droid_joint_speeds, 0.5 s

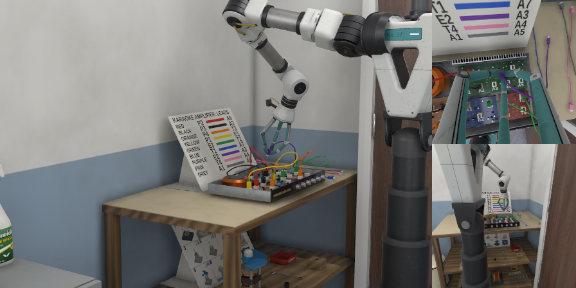R joints 122 58 97 120 -55 -55 2, -85 -660 958, 0 -43 -90, -94 31 -15, 3, tips 0 -15 198, 3 2 198, -4 2 198. Torso joints 496. Base. Camera 1645 1029 1345, -65 -75 -15, -76 65 0

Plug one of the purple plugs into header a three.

[-0.18, -0.20, 0.34, -0.21, -0.67, 0.47, -0.07, 0.83, 0.000, 0.000, 0.000, 0.000, 0.000, 0.000, 0.000, 0.000, 0.000, 0.000, 0.000, 0.000, 0.000]
